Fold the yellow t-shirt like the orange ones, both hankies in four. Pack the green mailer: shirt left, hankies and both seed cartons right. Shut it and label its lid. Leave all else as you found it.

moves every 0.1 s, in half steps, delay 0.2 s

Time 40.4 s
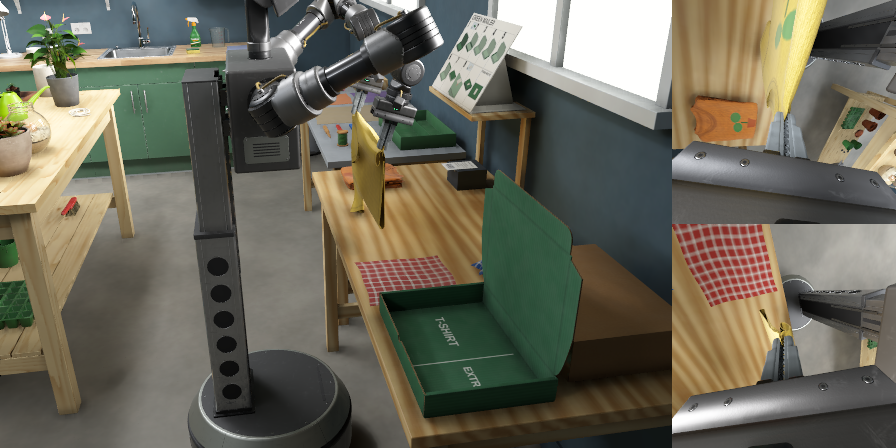C524 R529632666470595495406470485004e542549608 L514632763471596496406470485004e500547815

R536536505501500494500 L536534505
R534536503501500494500 L536536505501500494500
R536536505501500494500 L536536505501500494500
R536536505 L533536507501500494500
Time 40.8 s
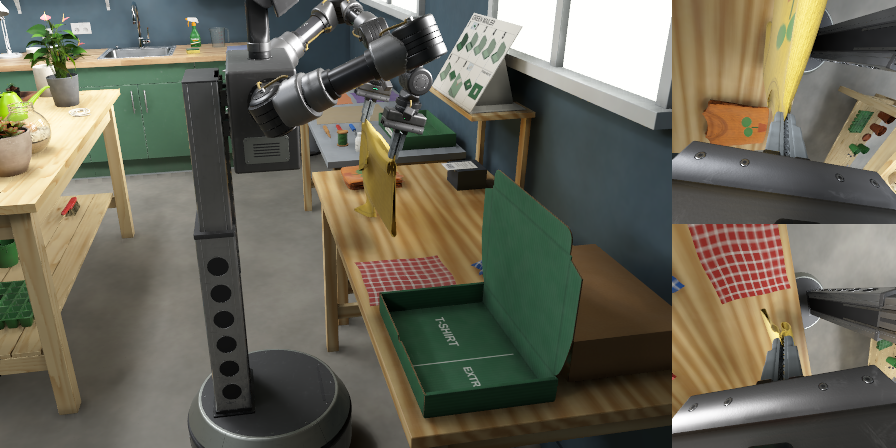C524 R536639667474597496405474485004e544554611 L521639764474596496405473485004e504551813

R534536505501500496500 L533536507
R534536505501500496500 L534538505501500496500
R534538505501500494500 L534538505501500496500
R534538505 L532538505501500494500
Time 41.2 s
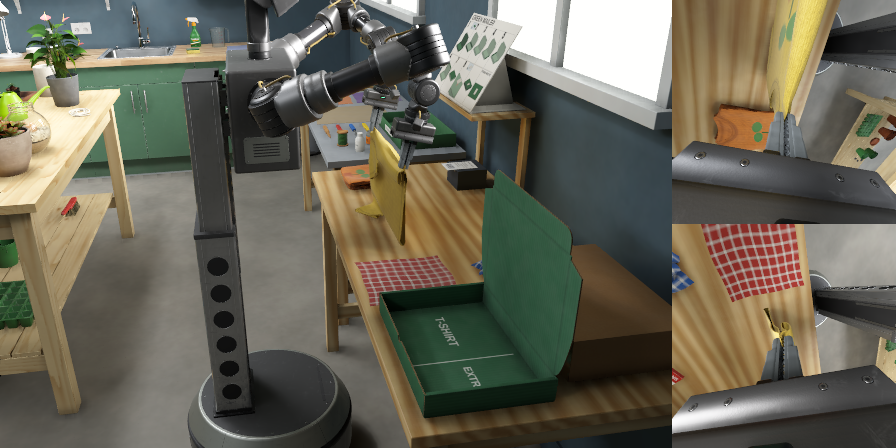C524 R544647668477597497404477485004e547559613 L528647765477597496404476485004e509556812

R532538505501500496500 L532538505
R532536505501500496500e508518515 L532538505501500496500
R532536505501500494500 L534536505501500494500
R530532503 L528532504
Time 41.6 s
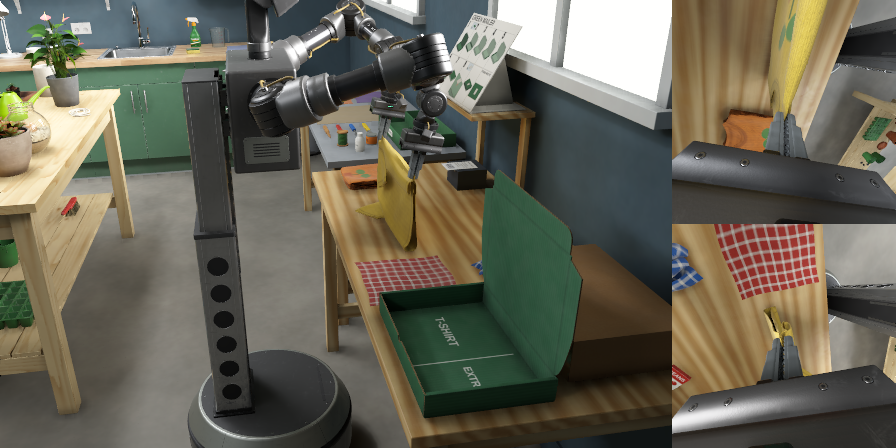C524 R550655669479598497403479485004e549564616 L535655766480598496403479485004e513561810

R522528501501500496500 L524526504
R518520501 L518520503500500498500
R512514502 L512514502
hold
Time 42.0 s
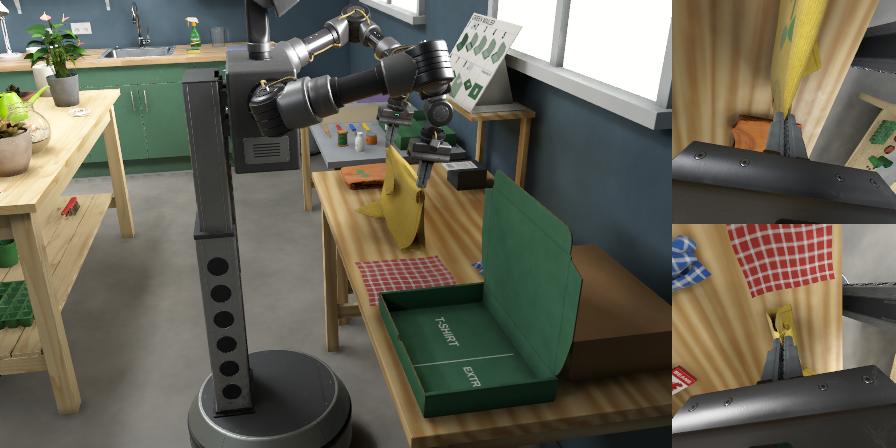C524 R556661670482598497403482485004e550567618 L541661767482598497403481485004e515565809

R500502500 L502502502502500498500
hold
hold
hold
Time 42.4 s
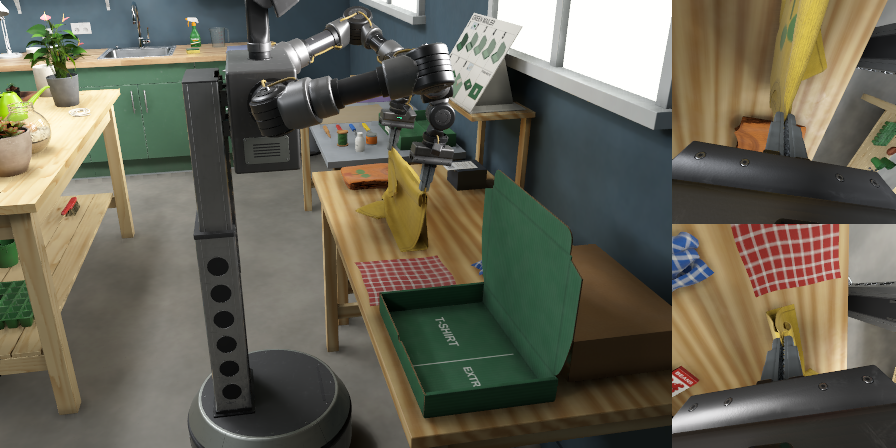C524 R557663670482598498403482485004e551568619 L542663767483598497403483485004e516566808

hold
hold
R500500500
hold
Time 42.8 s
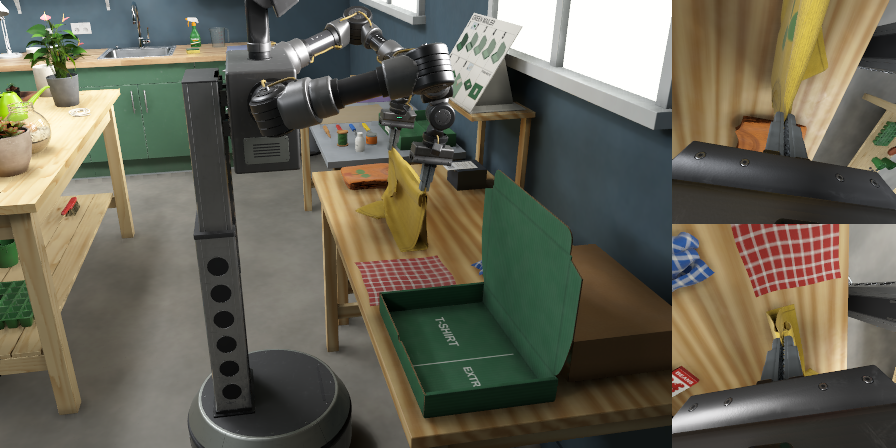C524 R557663670482598498403482485004e551568619 L542663767483598498403483485004e516566808

hold
hold
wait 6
R506498501500500498500 L506498501
R514496502501500496500 L514496502500500498500
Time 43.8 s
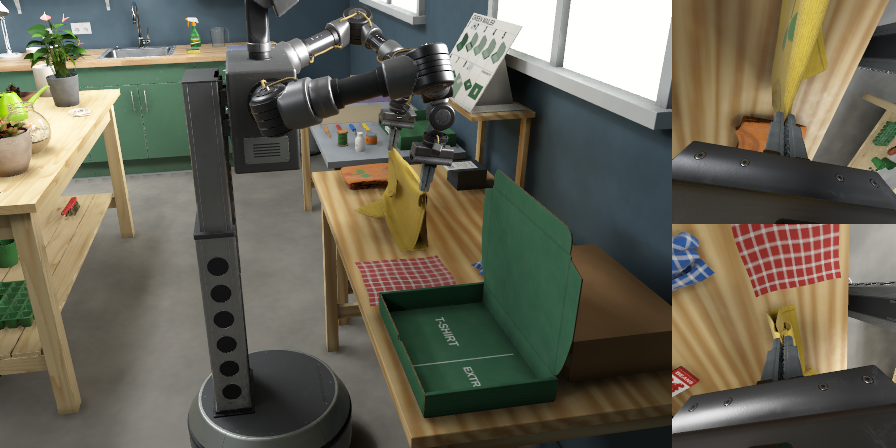C524 R557663670482598498403482485004e551569619 L542663767483598498403483485004e516566808

R524492504501500494500 L524492504501500494500
R532492505499500494500 L532490505501500492500
R540490506499500492500 L540490506501500492500e504488488
R547488507502500490500 L545490507502500490500
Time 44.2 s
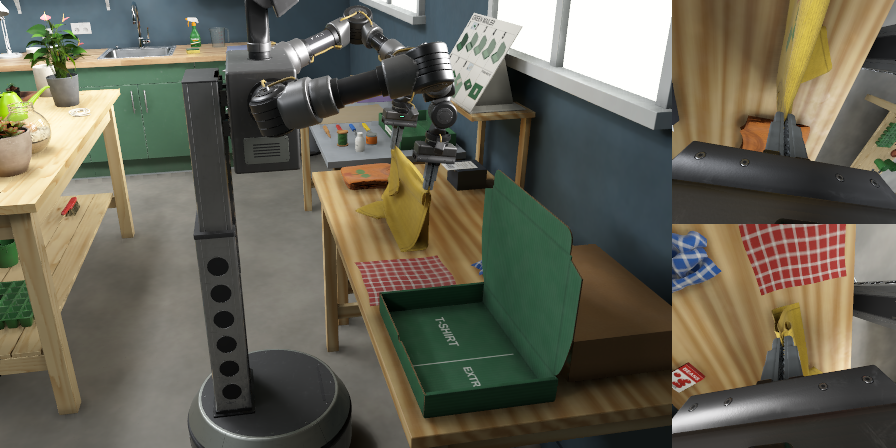C524 R562662671486599498402485485004e551568620 L547662768486599498402486485004e516565807

R552492506502500488500 L551494508502500488500
R552500506502500488500 L553498508502500488500
R549510508502500488500 L549508509502500488500
R549518508502500488500 L547518509502500488500
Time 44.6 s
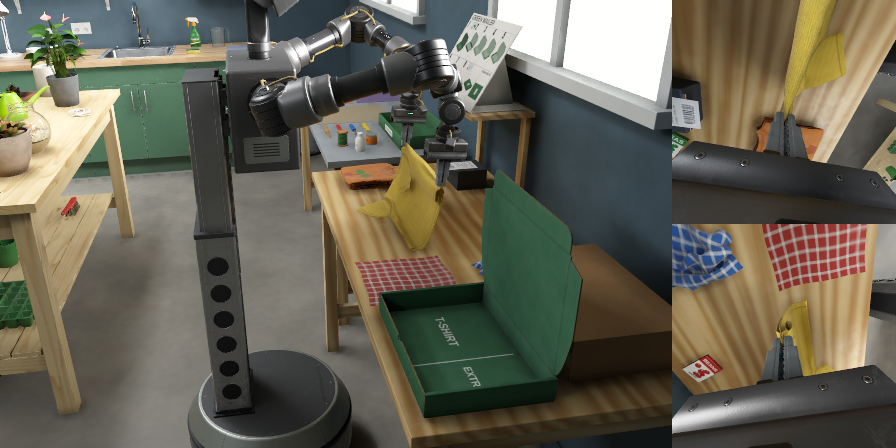C524 R572661672493600499402493484004e551567623 L557660769493600499401493484004e518564804

R545526507502500488500e504512515 L544528507501500490500
R540532506501500490500 L540532506503500490500
R536534505501500490500 L536536505503500490500
R534536505501500490500 L536536505501500490500
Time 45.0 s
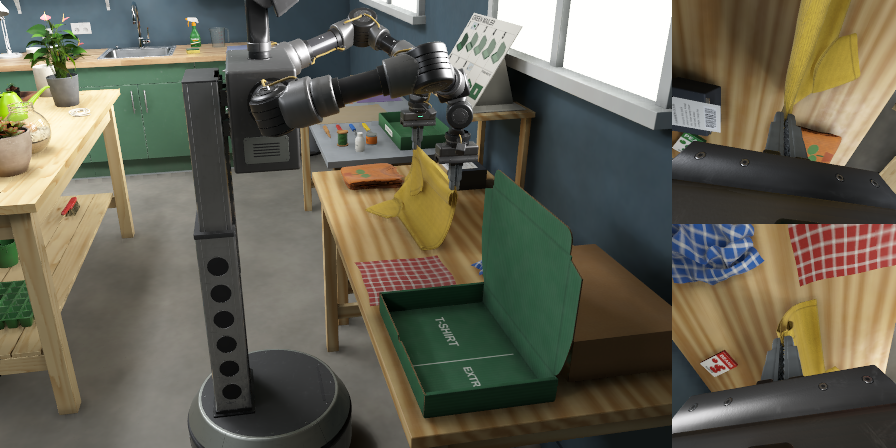C524 R581666674500600500401500484004e552570626 L566666771500600500401500484004e521568802

R534538505502500490500 L536538505502500490500e510542502
R534538505502500490500 L533538507502500490500
R534540505502500490500 L531540507502500490500
R532540505501500490500 L530540504501500490500
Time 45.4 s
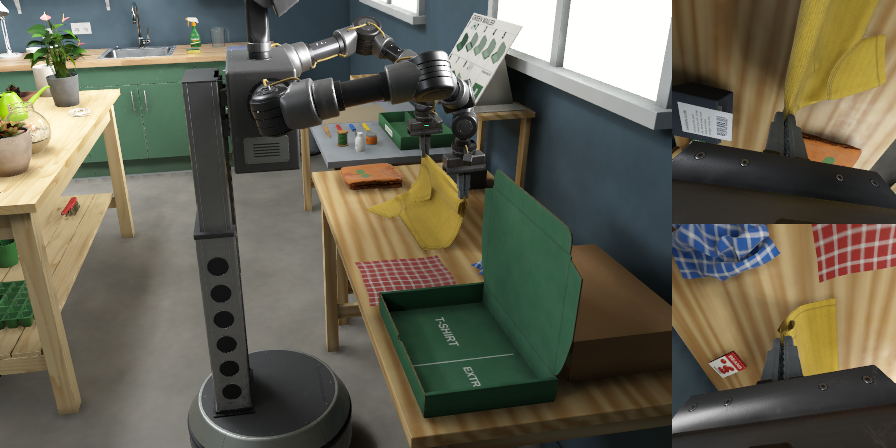C524 R588674675506600501401506484004e553576629 L573674772506600501401506484004e523576801

R530542503 L528540504501500492500
R526540502501500496500 L528540504
R526542504501500496500 L526542504
R525544506 L525544506501500496500
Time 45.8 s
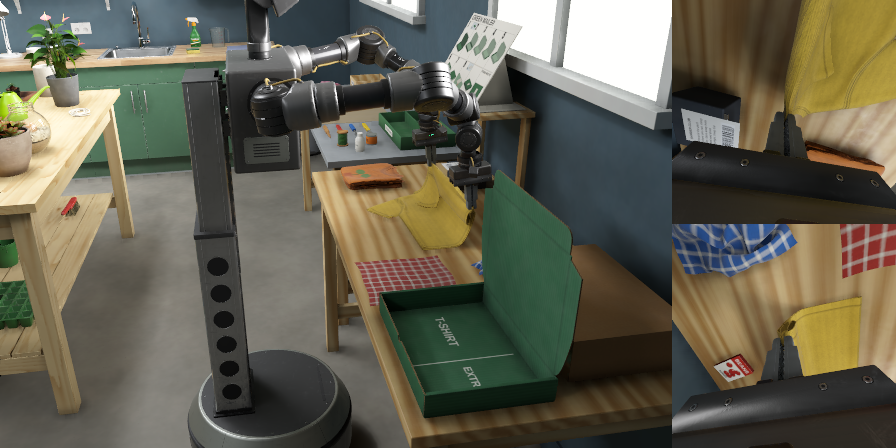C524 R595682676510599502402510484004e554583632 L580682773510599501402510484004e525583798

R524544504501500496500 L523544506
R522542503 L522544503
R522544501 L522542503
R522544501 L522544501503500496500
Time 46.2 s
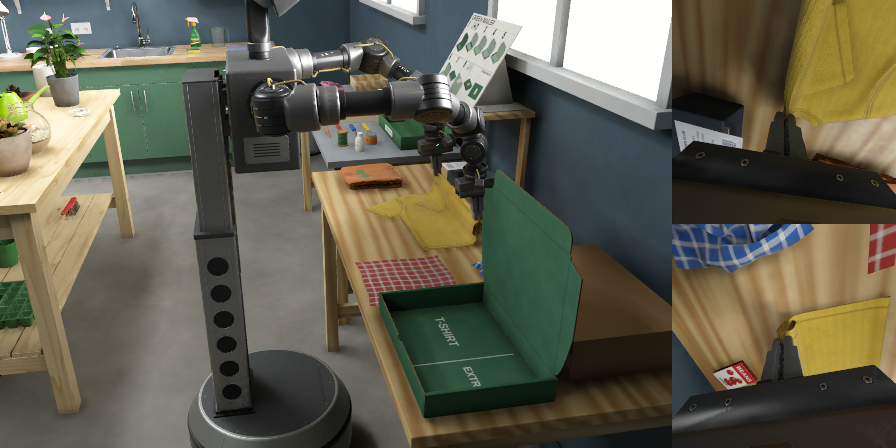C524 R600691677512599502402512484004e555591636 L585691774512599502402512484004e528590794

R522544503501500496500 L522544503
R522544503e495552519 L522544503e503550480
R514540502500500500500e494556523 L514540502500500502500
R508536501499502506500e489548535 L506536503499500506500
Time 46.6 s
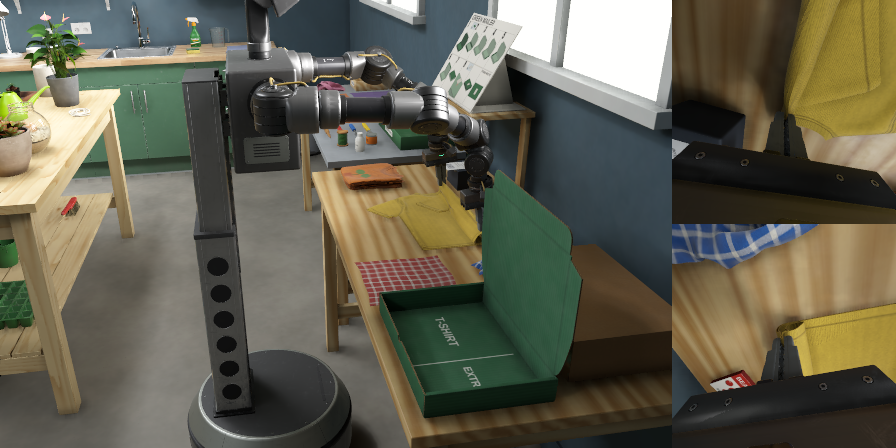C524 R604699677513599502402513484004e554598640 L589699774513599502402513485004e530596790

R504526501499500506500e491534535 L504526501499500506500
R500520500497500504500e494526529 L502520500499500504500
hold
R500504500
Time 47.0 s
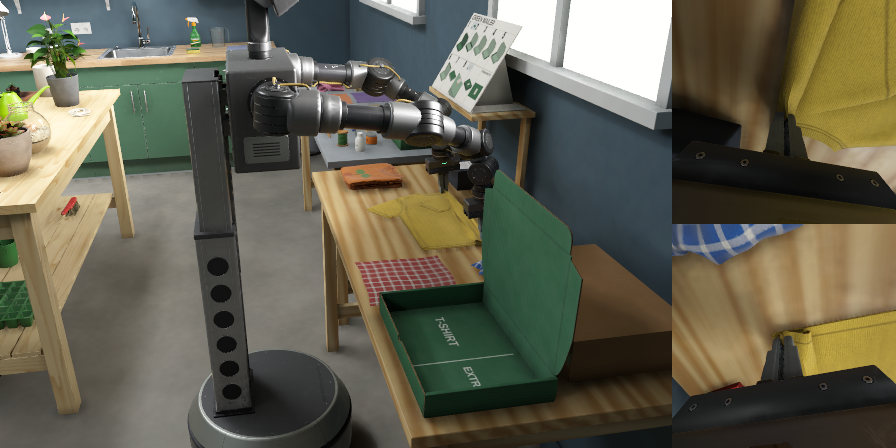C524 R605706678509600502402509485004e552609647 L591706774509600501402509484004e531606783

hold
hold
hold
R502496500 L502498500500500498500
R506492501501500496500 L506494501501500496500
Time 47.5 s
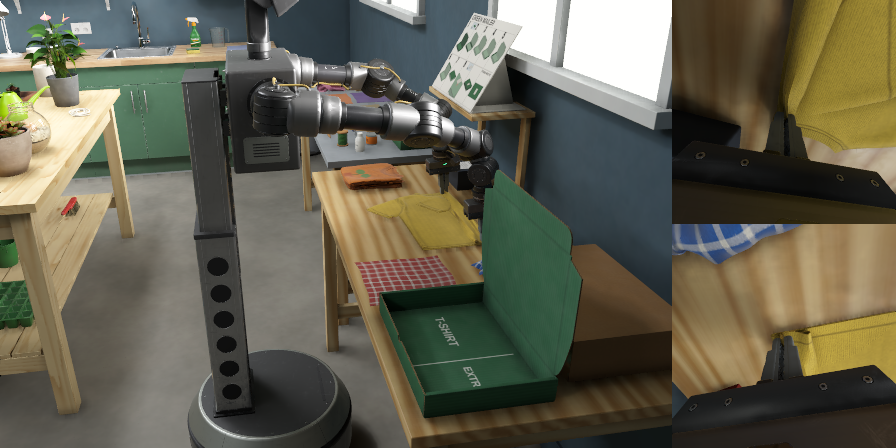C524 R605707678509600501402509485004e551609648 L590707774509600501402509484004e531606783

R512488502501500492500 L512488502501500492500
R518486501502500488500 L518486503501500490500
R522490501502500488500 L522490503502500488500
R524498504502500488500 L523498506502500488500
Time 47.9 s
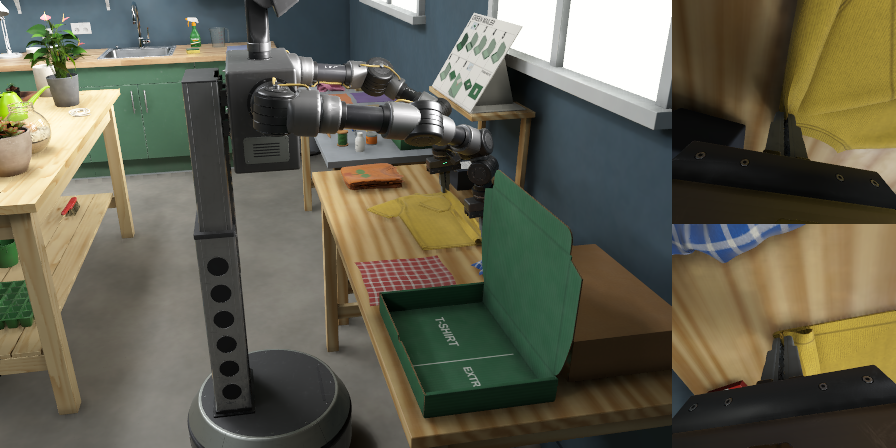C524 R608705678514599502402514485004e552607646 L593705775513599502402513485004e531604785

R522504503501500490500 L522504503501500490500
R516504502501500492500 L516504504501500492500
L508502501
R502500500 L502500500
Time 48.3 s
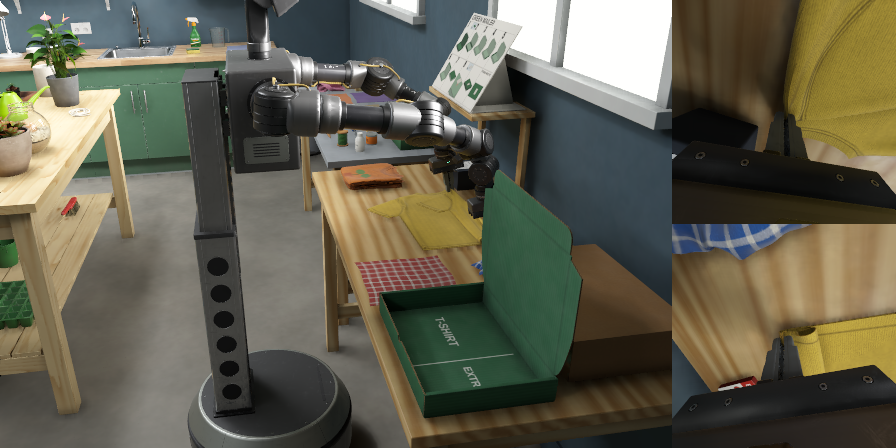C524 R612705679520598503403520485004e552608645 L597705776520598503403520485004e530605786

hold
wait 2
R500500500500500500510 L500500500500500500510
R502498500500500500507 L502498500500500500507
hold
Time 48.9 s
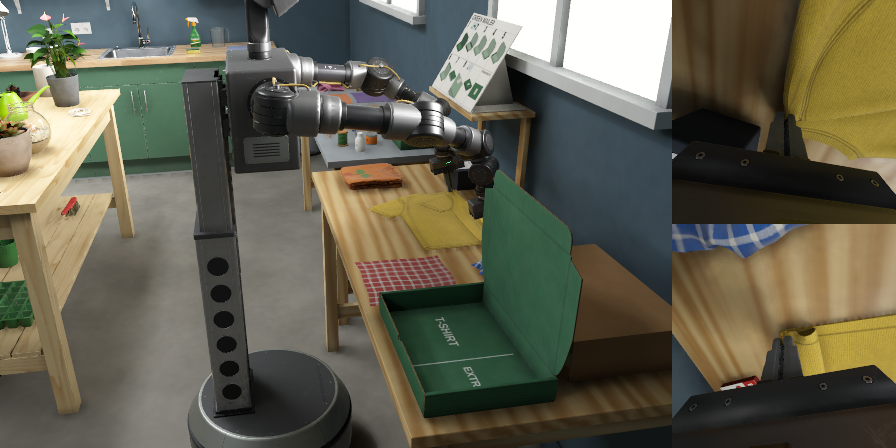C524 R612705679521598503403521485004e552608645 L597705776521598503403521485004e530605786

hold
R500500500
hold
R500500500500500500511 L500500500500500500511
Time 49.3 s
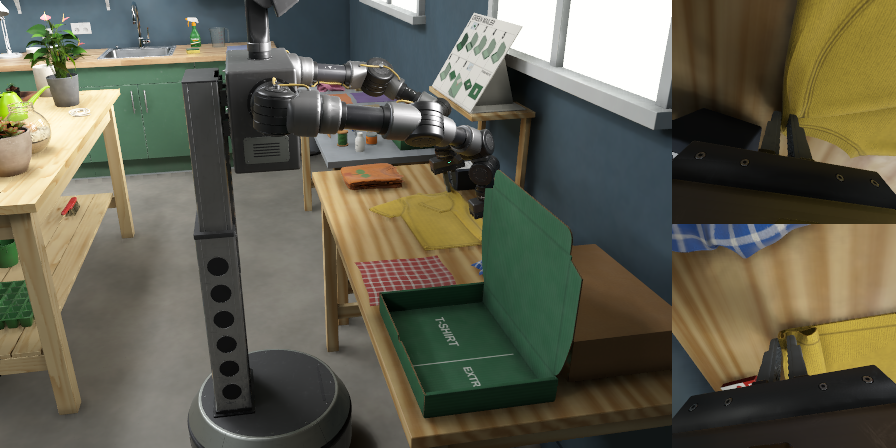C524 R612705679521598503403521485011e552608646 L597705776521598503403521485011e530605786

R500498500 L500498500
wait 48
R500500500500500500511 L500500500500500500510
hold
R502498500 L500498500
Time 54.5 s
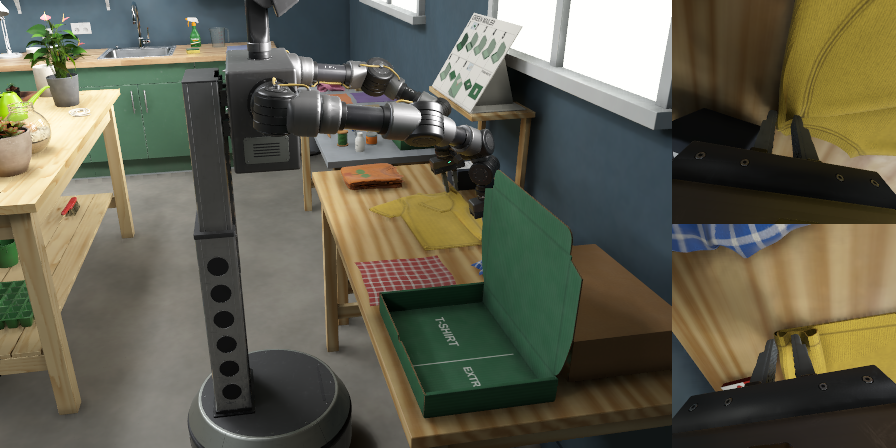C524 R612705679521598503403521485022e552608646 L597705776521598503403521485022e531605785

hold
hold
hold
R496490499 L498490500
R494478499 L494478499
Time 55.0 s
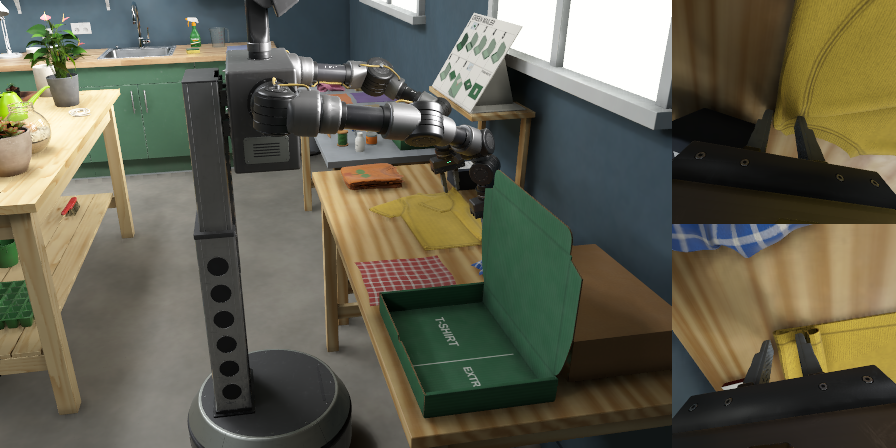C524 R613704679521598503403521485033e552608646 L597704776521598503403521485032e531605785

R490462499 L490462499
R484454496 L486452498
R475442494 L477442494
R464442495499500504503 L463442488500500502504
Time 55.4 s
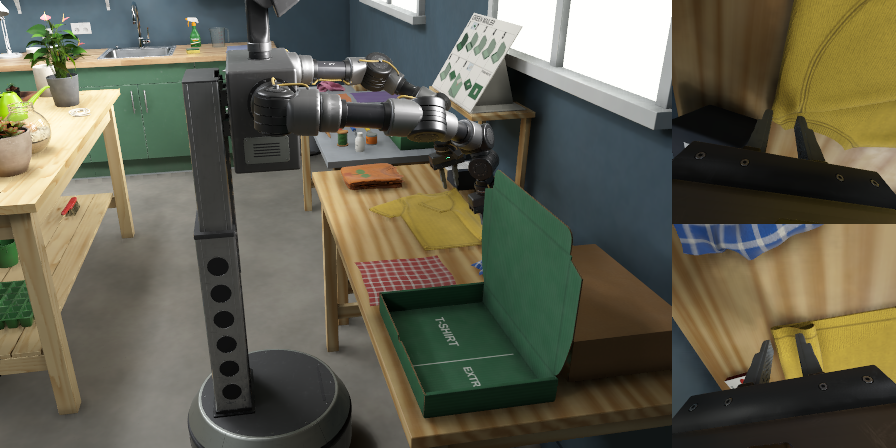C524 R611698679521598503403521485033e554602641 L596698775521598503403521485032e530599789

R455452493499500508500 L446452482499500508500
R447466492498500512506e504462472 L435466476498500512507
R441476489498500514500e502466472 L427478473498500514500
R439482491498500514503 L426484471498500514503
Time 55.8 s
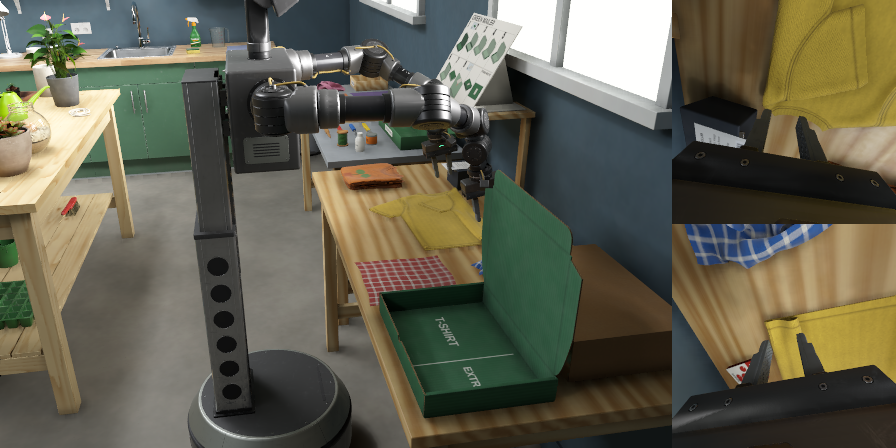C524 R602688677517599502403517485039e555593633 L586688772517599502403517485039e527589797

R437486490498500514500 L424486470498500516500
R437486490498500514503 L424486470498500516503
R437490488498500514500 L424492470498500514500
R439494489498500514500 L424496468498500514500
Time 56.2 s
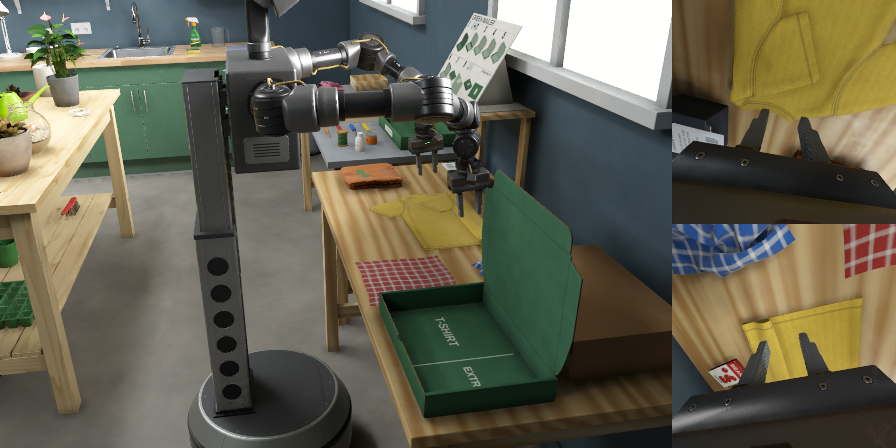C524 R591685675509600501402509485045e555589629 L572685767509600501402509485045e525586800

R443500491498500512500 L424500468499500510500
R449506492 L426504467499500506500
R453510493 L426508467499500504500
R455512493 L428512467
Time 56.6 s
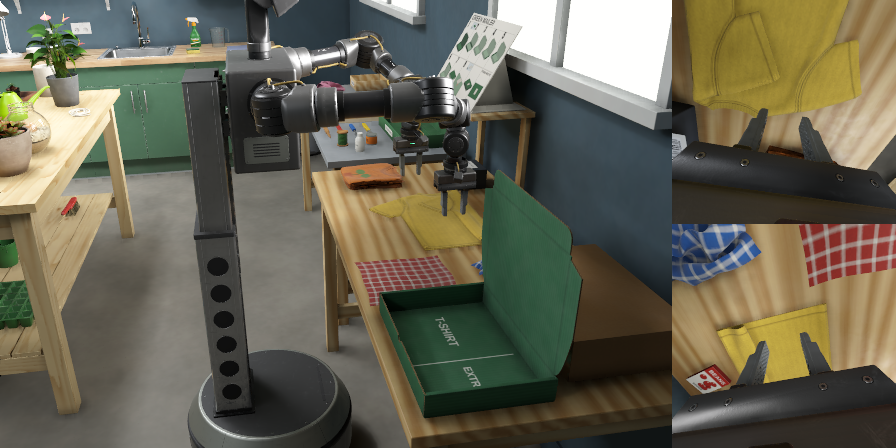C524 R577684673501600500401501485045e555588623 L555684759501600500401501485045e523585803

R456514493e500504484 L430516467
R456518493500500502500e500506488 L432518467
R458520494 L432518465
R458520494 L432520467
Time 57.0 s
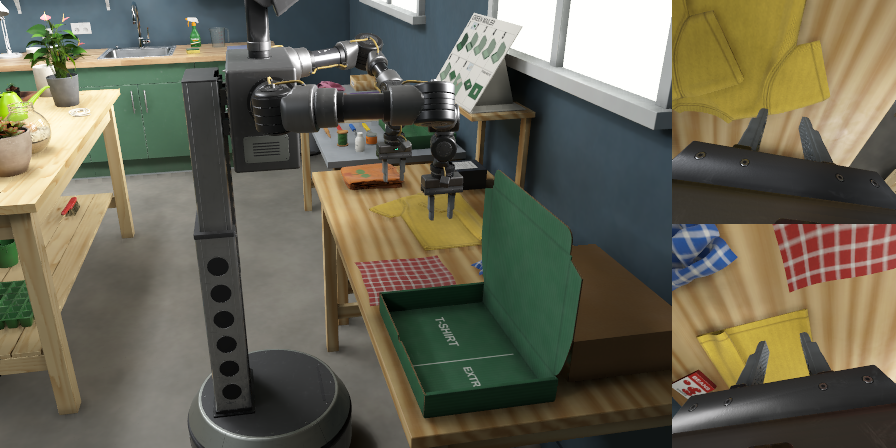C524 R568687672501600500401500485045e554589620 L540687753501600500401501485045e524588803

R464514495 L442516471
R468514495 L449516474
R476510496 L462510482e509508481
R484508498 L474506488
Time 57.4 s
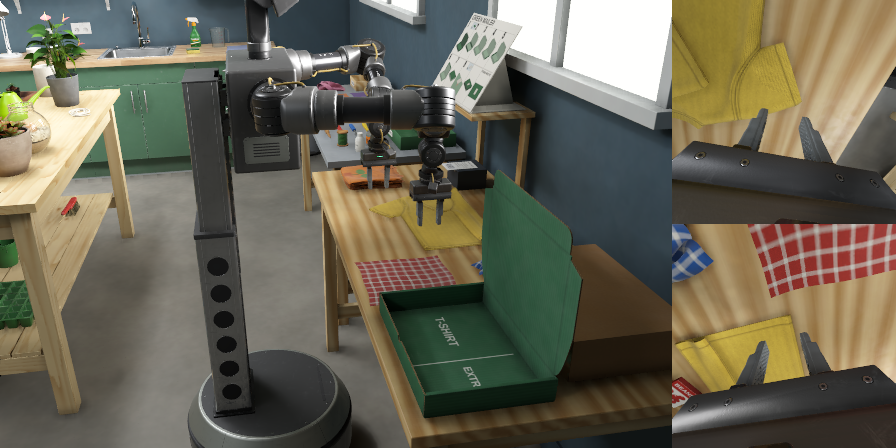C524 R561691671500600500401500485045e554593618 L528691746500600500401500485045e526592799

R492504499 L487504494
L494502497
hold
hold
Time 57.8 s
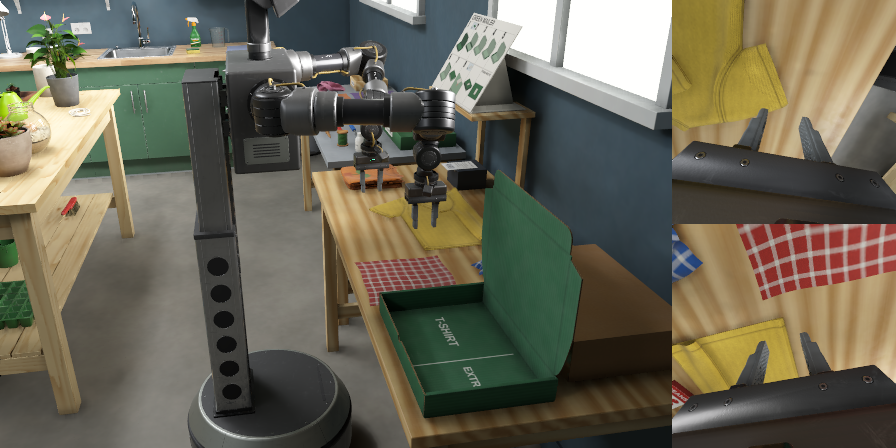C524 R559692670500600500401500485045e554593617 L524692745500600500401500485045e527593798

R500506500 L502504500
R502512500500500498495 L506512499500500500496
R504520501 L510520500
R504524501501500496493 L512524500500500500493
R506532501501500494500 L516532498
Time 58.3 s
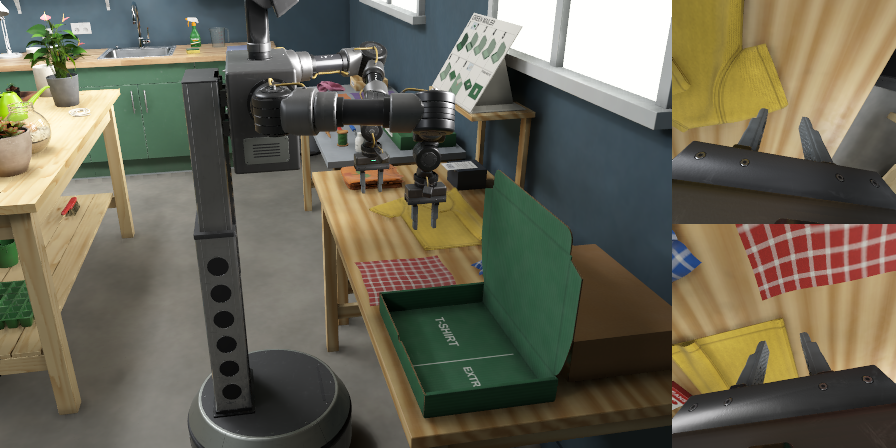C524 R559693670500600500401500485041e554594617 L525693745500600500401500485044e527594797

R508538501501500494497 L518538499
R508540501501500496500 L516540498
R506540501501500496500e499520506 L514540500
R502536500 L506536499
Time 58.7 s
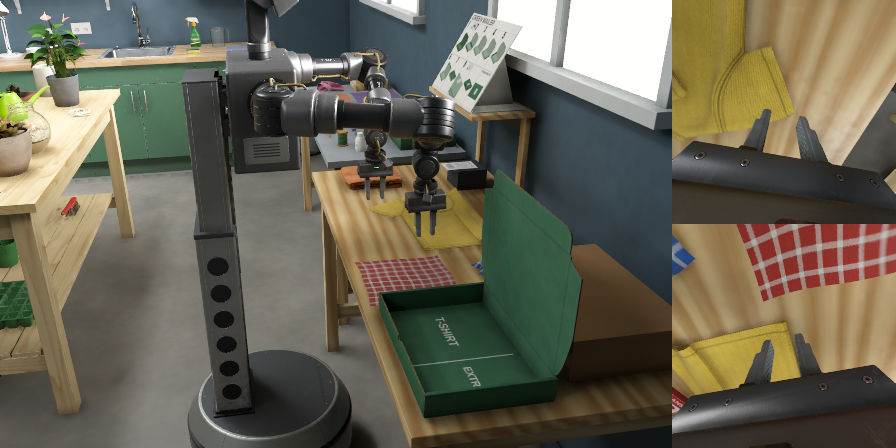C524 R560700671504600500401504485031e554601619 L528700744500600500401500484037e527600796

R500530500 L502530498500500500497
R500524500 L500522500
R500518500 L500516500
L500510500
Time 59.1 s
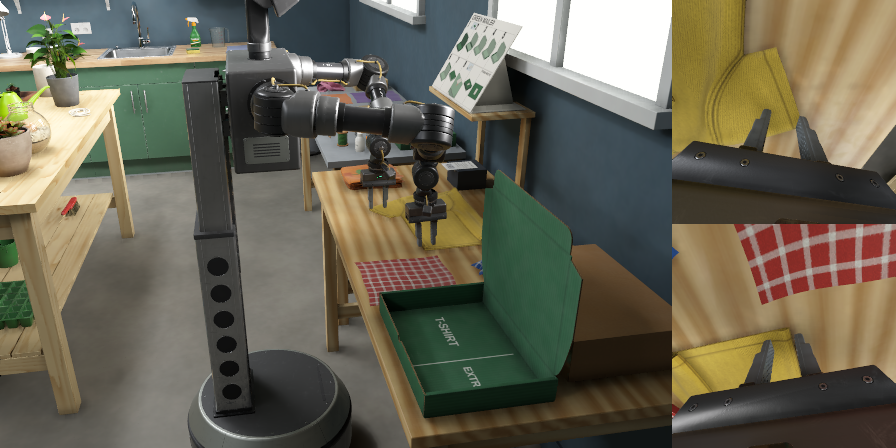C524 R561707671505600500401505485031e554605620 L530707744500600500401500485037e527606795

hold
hold
hold
hold
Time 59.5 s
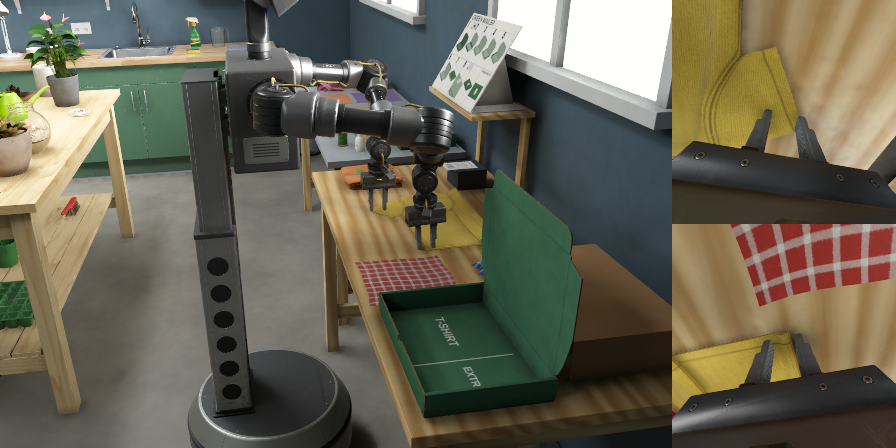C524 R561709671505600500401505485031e554605620 L530708744500600500401500485034e527606795

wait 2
R502502500500500500495 L502504500500500500493
R504502501500500500491 L504504501500500500490
R504502501 L506504501
R504502501500500502494 L506504501500500500493
R506502501 L506504501
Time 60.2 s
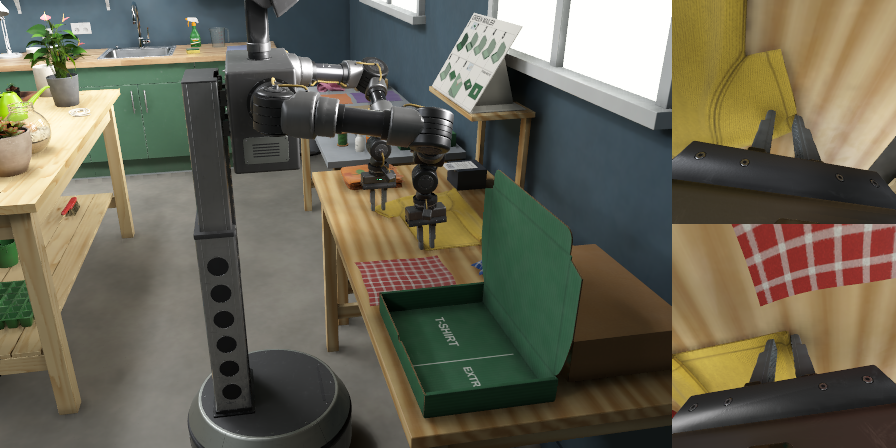C524 R561709671506600501401506485022e554605620 L530708744500600500401500485024e527606795

R506502501500500500496 L506504501500500500496
R506504501 L508504503
R506504501500500500497 L508504503500500500496
R506502501
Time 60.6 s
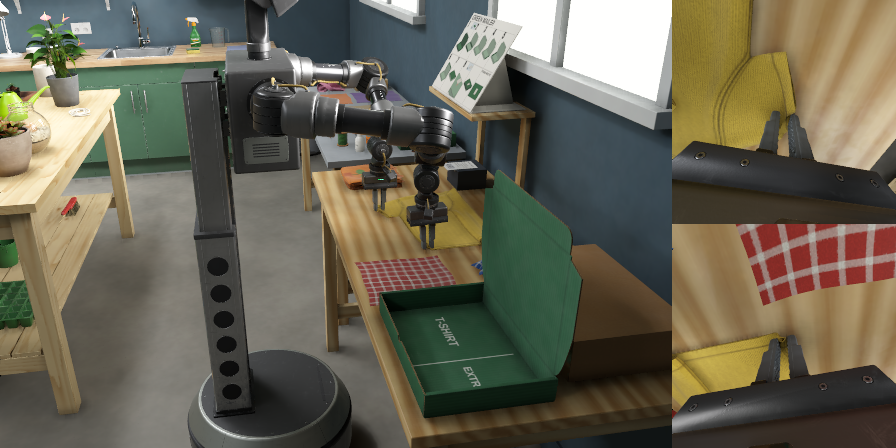C524 R562709671506600501401506485012e554605620 L531708744500600500401500485014e527606795

R506504501500500502497 L506504501500500500497
R506504501 L508504501
R506504501 L508504501
R506504499 L508504501
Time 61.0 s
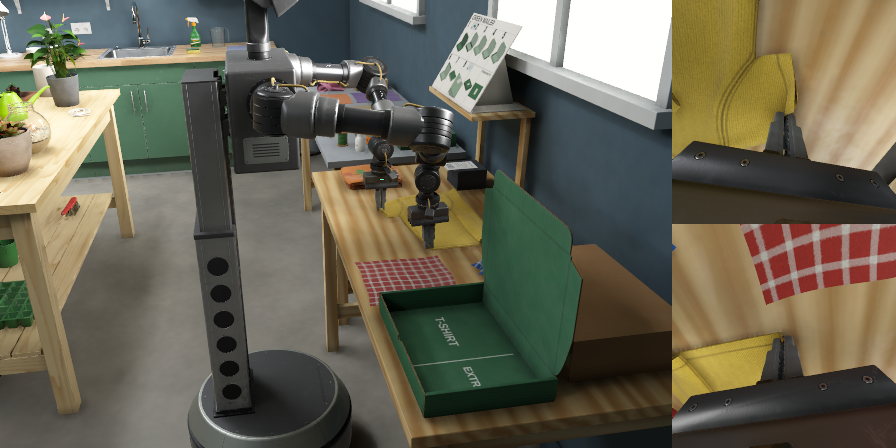C524 R563709671505600500401505485004e554605621 L532708745500600500401500485004e527606795

R506504499
L504504501
hold
hold
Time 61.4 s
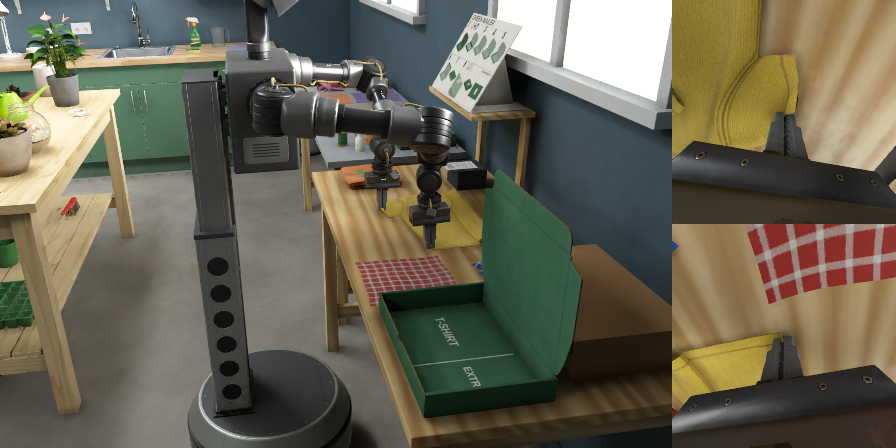C524 R564709671505600500401505484004e554605621 L533708745500600500401500485004e527606795

R502500500 L506500501
R504496501500500502500 L510492502
R504492499499500504500 L514482504
R504486499499500506500 L516474504
R504482499499500506500 L522466503
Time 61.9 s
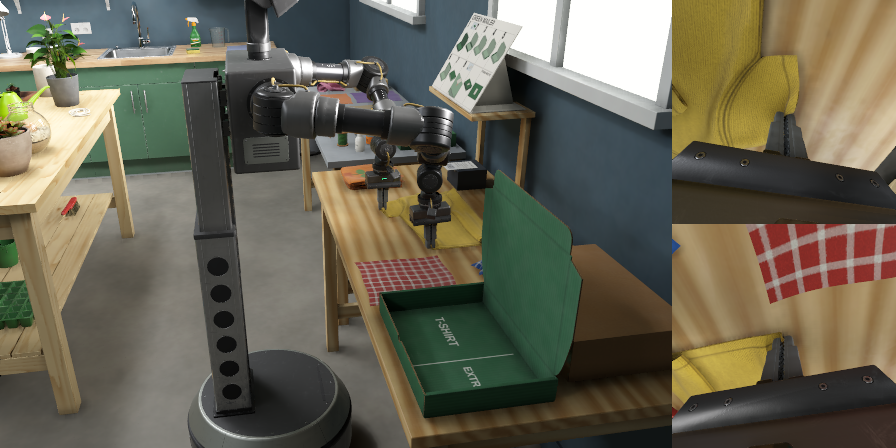C524 R564708671504600500401504484004e554605621 L534707745500600500401500485004e527604796

R508480501499500506500 L528460504
R510482501499500506500 L532460505
R512486502499500506500 L534464505e502464498
R512488502499500506500 L534466505
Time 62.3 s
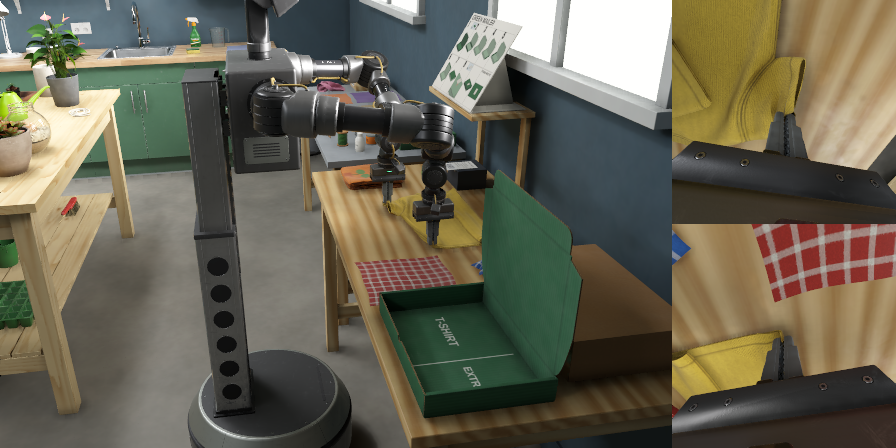C524 R566705671500600500401500484003e554602621 L539700746500600500401500485004e527598796

R512488502 L536464505
R512488502499500504500 L536464505
R514486502499500504500 L538466506
R514486502499500506500 L538468506
